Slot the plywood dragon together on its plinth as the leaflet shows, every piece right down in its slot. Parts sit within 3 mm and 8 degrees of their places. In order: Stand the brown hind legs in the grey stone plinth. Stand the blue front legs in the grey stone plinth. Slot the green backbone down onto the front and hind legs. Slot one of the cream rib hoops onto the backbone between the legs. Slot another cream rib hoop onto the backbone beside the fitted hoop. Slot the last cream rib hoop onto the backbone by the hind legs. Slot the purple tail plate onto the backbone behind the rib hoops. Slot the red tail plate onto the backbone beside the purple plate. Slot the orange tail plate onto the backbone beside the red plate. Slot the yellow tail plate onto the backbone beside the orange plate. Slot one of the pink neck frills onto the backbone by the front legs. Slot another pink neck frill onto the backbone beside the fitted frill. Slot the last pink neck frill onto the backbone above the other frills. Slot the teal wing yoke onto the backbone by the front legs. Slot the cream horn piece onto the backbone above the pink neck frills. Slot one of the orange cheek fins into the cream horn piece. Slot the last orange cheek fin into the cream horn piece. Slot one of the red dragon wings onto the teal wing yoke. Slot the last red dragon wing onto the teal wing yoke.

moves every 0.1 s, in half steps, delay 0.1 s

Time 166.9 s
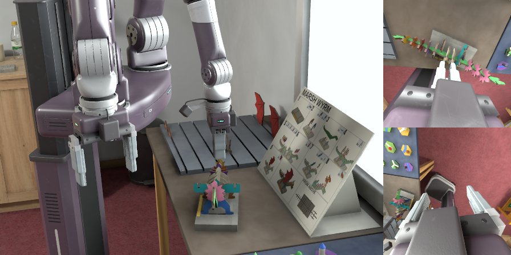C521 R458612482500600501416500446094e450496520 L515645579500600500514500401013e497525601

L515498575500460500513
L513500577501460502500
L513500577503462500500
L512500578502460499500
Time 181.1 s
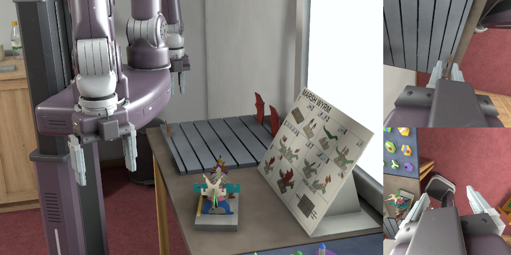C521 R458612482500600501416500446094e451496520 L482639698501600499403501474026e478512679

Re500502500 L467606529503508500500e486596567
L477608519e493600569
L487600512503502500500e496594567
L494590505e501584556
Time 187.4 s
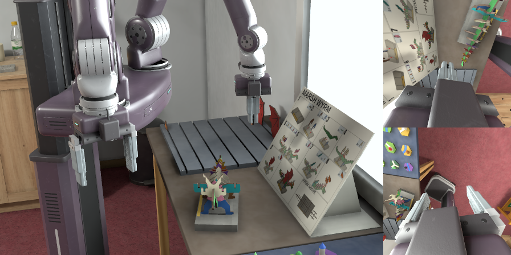C521 R458612482500600500416500446094e450496520 L540630598500600501400500499004e508513616

L478498390497506502500
L473498391498506501500
L467500393497504500500
L464500393497504500500
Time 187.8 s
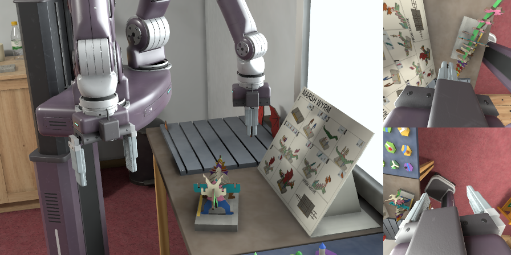C521 R458612482500600500416500446094e450496520 L536630575500600501400500503004e505517604

L463498394498504501500
L461500395498504501500
L458502397497506500500
L458502397
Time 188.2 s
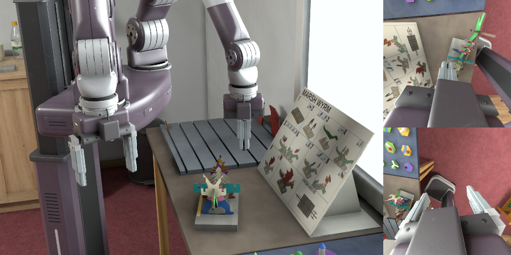C521 R458612482500600501416500446094e450496520 L528630552500600501400500505004e501522592

L458504404498504501500
L462510417497504502500
L474520440
L483530463497502500500
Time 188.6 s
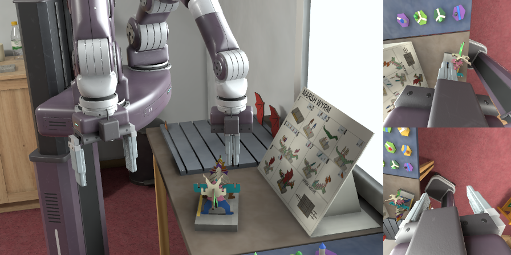C521 R458612482500600501416500446094e450496520 L520631532500600501400500509004e496530581

L491538484
L496540495
L500528500
hold
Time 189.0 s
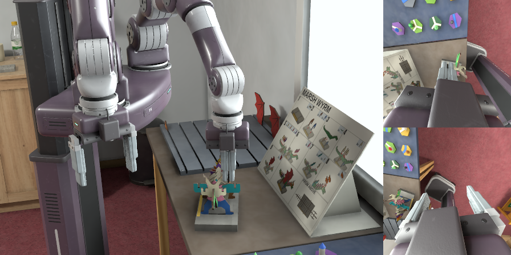C521 R458612482500600501416500446094e450496520 L518639527500600500400500509004e496537577

hold
hold
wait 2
L498496504
hold
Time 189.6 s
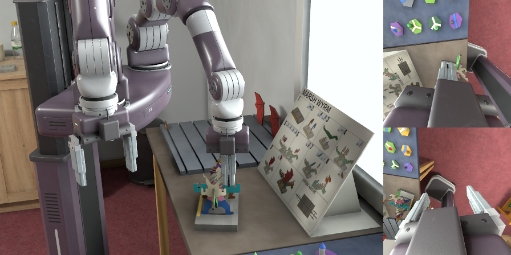C521 R458612482500600501416500446094e450496520 L518640527500600500400500509004e496538576

hold
hold
L494506505
L489514508503500500500
L488514511
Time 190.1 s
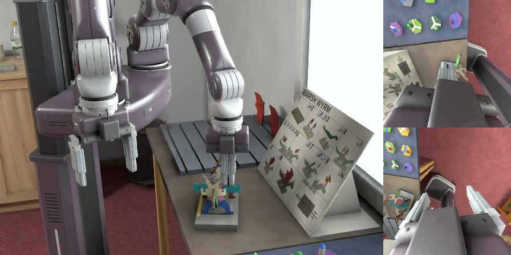C521 R458612482500600501416500446094e450496520 L518641528500600500400500509004e496538576

L491508509
L491504504
L488500504
hold
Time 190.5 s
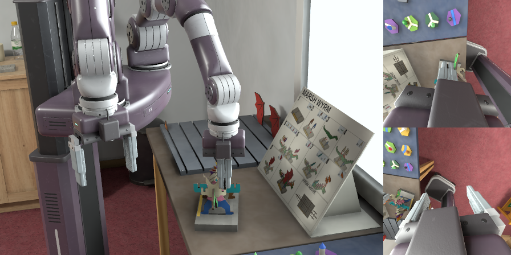C521 R458612482500600501416500446094e450496520 L516643529500600501400500509004e495539576

L494500502
L497504502
L497510502
L500514503
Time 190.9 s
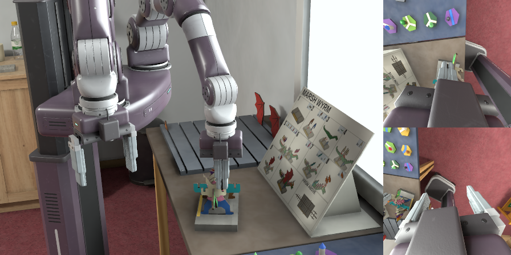C521 R458612482500600501416500446094e450496520 L514644529500600501400500509004e495539576

L500516503
L500514503
L500510503
L500506503
